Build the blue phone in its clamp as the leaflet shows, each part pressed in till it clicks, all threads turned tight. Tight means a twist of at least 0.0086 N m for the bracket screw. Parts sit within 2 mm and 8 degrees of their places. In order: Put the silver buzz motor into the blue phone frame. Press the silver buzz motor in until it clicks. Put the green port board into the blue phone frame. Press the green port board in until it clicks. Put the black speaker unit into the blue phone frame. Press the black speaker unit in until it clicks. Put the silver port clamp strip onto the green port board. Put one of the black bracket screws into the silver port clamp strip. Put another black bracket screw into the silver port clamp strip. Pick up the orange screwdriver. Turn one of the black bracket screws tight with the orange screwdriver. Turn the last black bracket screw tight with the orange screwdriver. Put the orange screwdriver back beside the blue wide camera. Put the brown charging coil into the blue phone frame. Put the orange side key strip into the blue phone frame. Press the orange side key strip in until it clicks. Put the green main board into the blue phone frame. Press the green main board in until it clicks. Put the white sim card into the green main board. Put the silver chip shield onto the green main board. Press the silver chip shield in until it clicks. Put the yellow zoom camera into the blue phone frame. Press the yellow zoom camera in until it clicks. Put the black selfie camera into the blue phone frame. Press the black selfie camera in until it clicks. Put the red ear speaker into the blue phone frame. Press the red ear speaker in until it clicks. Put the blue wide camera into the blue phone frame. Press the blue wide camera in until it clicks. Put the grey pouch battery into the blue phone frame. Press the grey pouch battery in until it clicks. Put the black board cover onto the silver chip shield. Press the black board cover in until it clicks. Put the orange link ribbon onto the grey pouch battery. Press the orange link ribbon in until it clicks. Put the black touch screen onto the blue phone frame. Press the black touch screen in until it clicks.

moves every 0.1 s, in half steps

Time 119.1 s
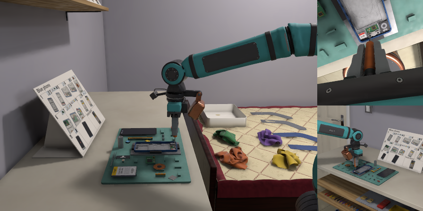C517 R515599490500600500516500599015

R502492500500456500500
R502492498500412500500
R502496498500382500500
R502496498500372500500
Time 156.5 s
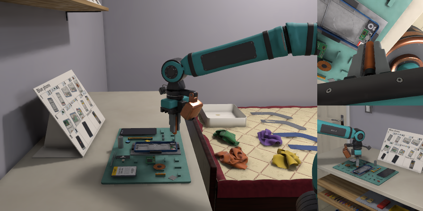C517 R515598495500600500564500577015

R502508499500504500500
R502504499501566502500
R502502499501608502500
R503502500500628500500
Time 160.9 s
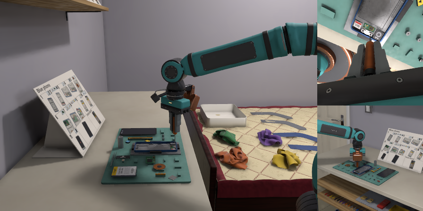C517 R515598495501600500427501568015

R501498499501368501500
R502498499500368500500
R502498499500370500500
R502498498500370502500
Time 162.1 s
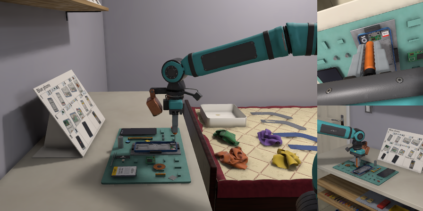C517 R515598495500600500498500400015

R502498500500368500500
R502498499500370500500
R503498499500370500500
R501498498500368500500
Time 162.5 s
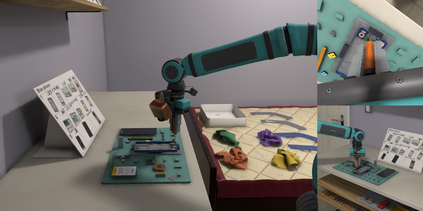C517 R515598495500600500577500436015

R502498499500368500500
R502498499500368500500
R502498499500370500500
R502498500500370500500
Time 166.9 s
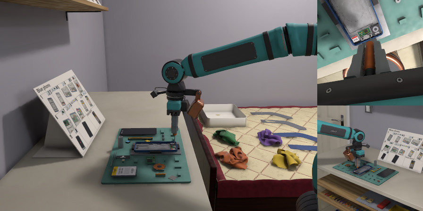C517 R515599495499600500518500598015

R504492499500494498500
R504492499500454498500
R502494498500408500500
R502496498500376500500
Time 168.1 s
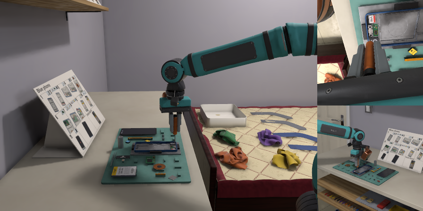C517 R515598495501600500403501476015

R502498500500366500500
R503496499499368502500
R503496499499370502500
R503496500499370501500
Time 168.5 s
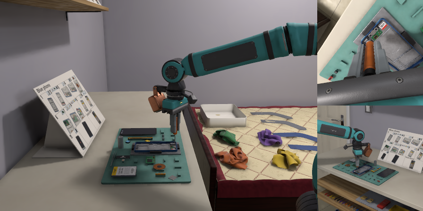C517 R515598495500600500450500413015

R502498499500370500500
R502498499500368500500
R502498500500368500500
R502498500500368500500
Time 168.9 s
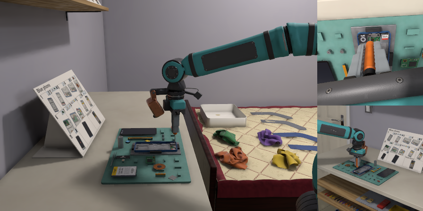C517 R515598495500600500528500404015

R502498500500370500500
R501498498500368500500
R501498498498366499500
R501498499499364499500
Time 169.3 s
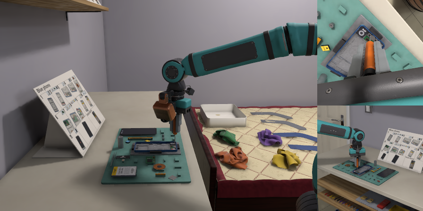C517 R515598495500600500589500454015

R502498499500362500500
R502498499500362500500
R502496500502362500500
R500498500502362500500
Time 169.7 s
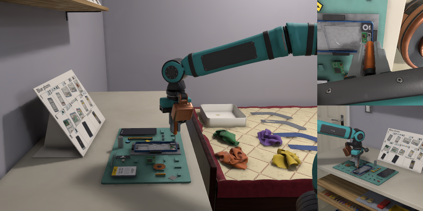C517 R515598495500600500597500525015

R500498500500362500500
R501500498500388500500
R501506498500432500500
R502508499502496499500
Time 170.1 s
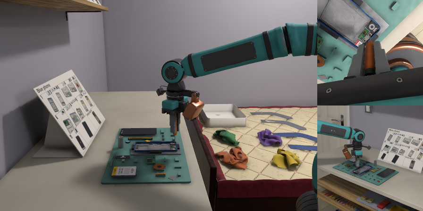C517 R515599495500600500557500582015

R502504499502560499500
R503504500500606500500
R503504500500626500500
R503504500500632500500
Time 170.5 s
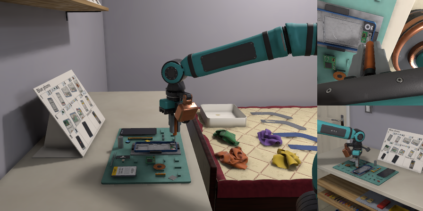C517 R515599495500600500589500545015

R503504499500634500500
R504504501502634501500
R504504500502634500500
R504504501502634500500
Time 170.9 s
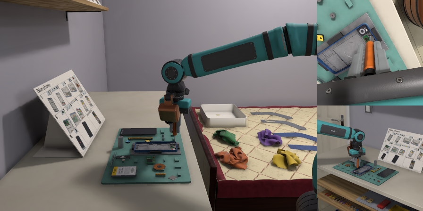C517 R515599495500600500591500458015

R504504501500634500500
R504504500500634500500
R504502499500632500500
R503502500501632498500
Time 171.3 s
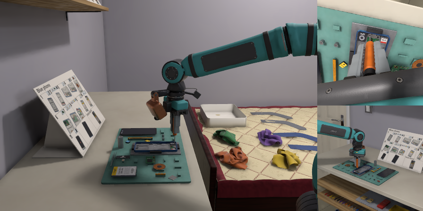C517 R515599495500600500542500409015

R503502499501632498500
R504502499500634498500
R504502498500634498500
R504502499500634500500
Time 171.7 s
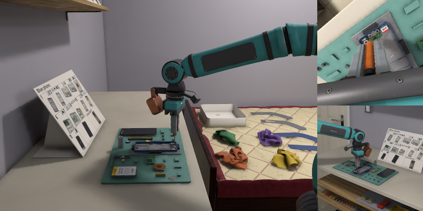C517 R515599495500600500456500410015

R504502499501634497500
R503502498501634497500
R504502499500634497500
R504502498501632498500
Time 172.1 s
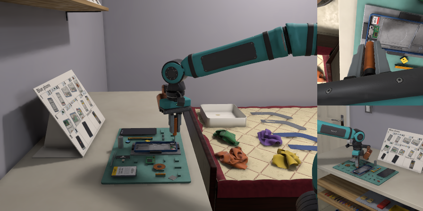C517 R515599495500600500405500470015

R504502500501632498500
R504502499500632498500
R504500500498634498500
R504500499500634498500
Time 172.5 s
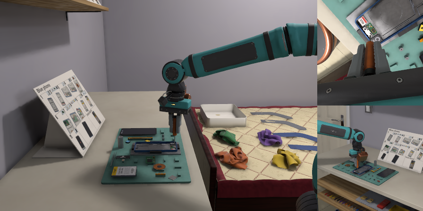C517 R515599495499600500412499547015

R504500498499634498500
R503500498501632497500
R503500500499632499500
R503500499498632499500
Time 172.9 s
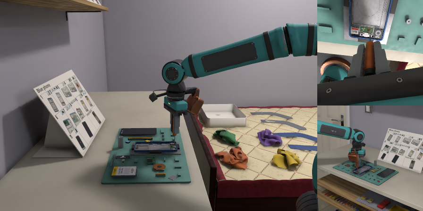C517 R515599495499600501472499596015

R504500500498624499500
R504500499498584498500
R504500500500542498500
hold
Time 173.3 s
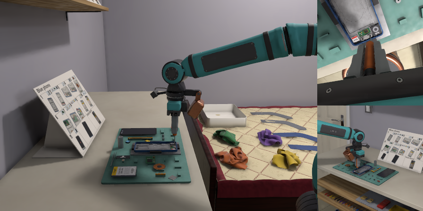C517 R515599495499600500518500598015

hold
R504500499
hold
R504494499
R504492499500490498500
R504490499500452498500
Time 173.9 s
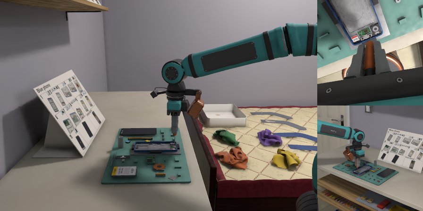C517 R515598495500600500516500599015

R504492499500410498500
R502496498500380498500
R500498498500372500500
R500498498500370500500
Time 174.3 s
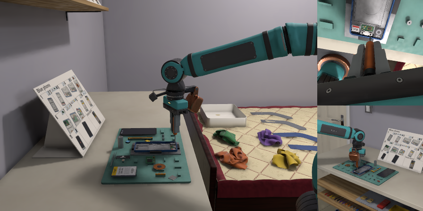C517 R515598495501600500449501586015

R503498499499370502500
R503496500500368500500
R501496499500368500500
R502498499500368500500
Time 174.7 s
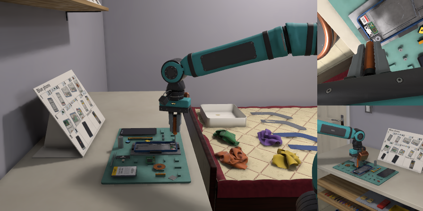C517 R515598495501600500403501523015

R502498499500370500500
R502498500498370502500
R502496500500370502500
R502498499499368502500
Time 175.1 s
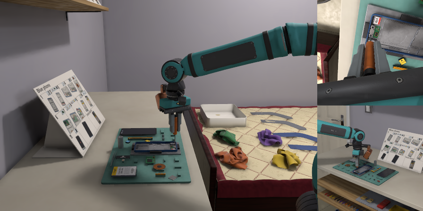C517 R515598495501600500416500446015

R503498499500368500500
R501498498500368500500
R500498500500370500500
R502498499498370501500
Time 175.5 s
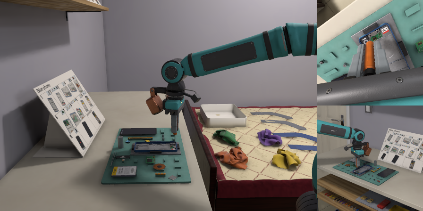C517 R515598495500600500480500402015

R502498499498368501500
R502498500498368500500
R502496500500368500500
R502496501500370500500
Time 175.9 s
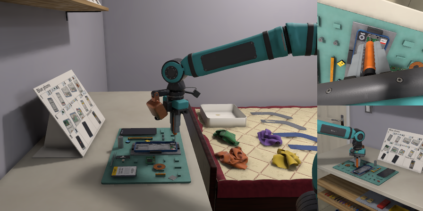C517 R515598495500600500556500417015

R503496499500370500500
R501498498500370500500
R502498499500368500500
R500498500500368500500
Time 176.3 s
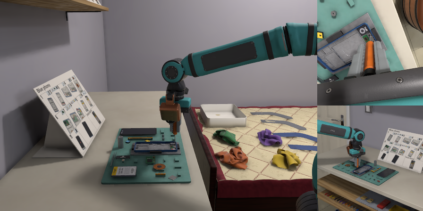C517 R515598495500600500599500483015

R502498499499368498500
R500498500500368498500
R500498498500368500500
R501498498500370500500
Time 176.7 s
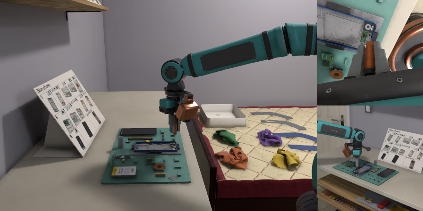C517 R515598495501600500581500559015

R503502499500402500500
R503506500500446500500
R502508499500512500500
R502504499500572500500
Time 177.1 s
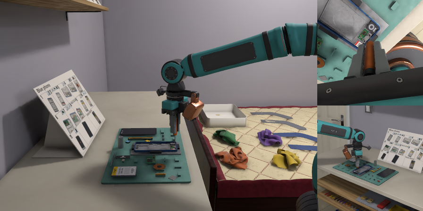C517 R515599495501600500564500577015

R502504499500614500500
R501504499500630500500
R503504500502634501500
R502504501502636501500
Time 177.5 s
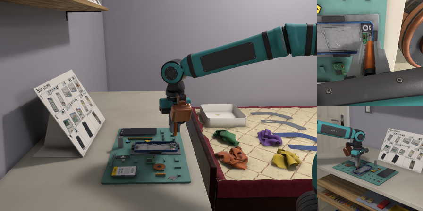C517 R515599495501600500599499512015

R502504500502636500500
R502504500500636500500
R502504502502636500500
R504504500502636499500
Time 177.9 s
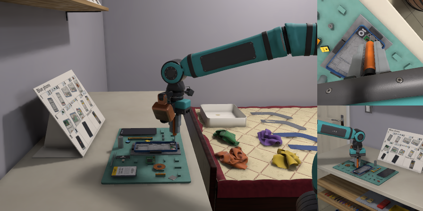C517 R515599495501600499583499444015

R503504501502636499500
R503504500503636500500
R504504500503636499500
R504504500503636499500
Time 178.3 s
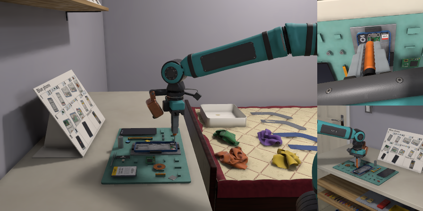C517 R515599495500600500506500400015

R504504501502636498500
R504504500502636498500
R504504499502636500500
R504502498502636499500
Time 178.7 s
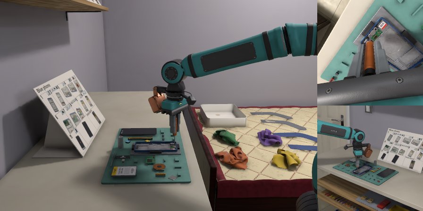C517 R515599495500600500431500427015

R504502499502636499500
R503502500500636497500
R503502499499636497500
R503502499501634498500
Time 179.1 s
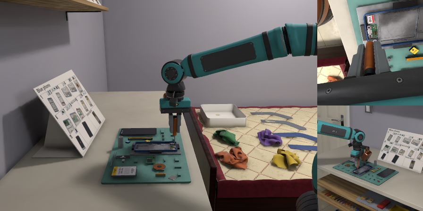C517 R515599495500600500401500490015

R504502498502634498500
R504500500502636498500
R504500499499612498500
R504500500499568498500
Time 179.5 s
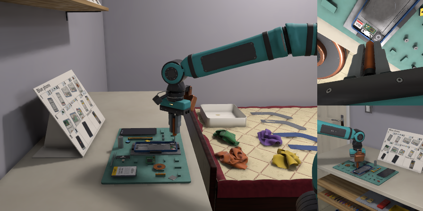C517 R515599495500600500426500567015

hold
hold
hold
hold
R504500499500488497500
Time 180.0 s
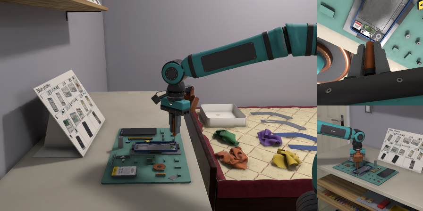C517 R515599495500600500430500572015

R504500499500476497500
R504500499500478497500
hold
R504496499
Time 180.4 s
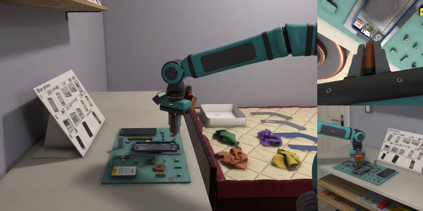C517 R515599495500600500423500563015

R504492499500492497500
R504490499500454497500
R504492499500410497500
R502496499500376500500
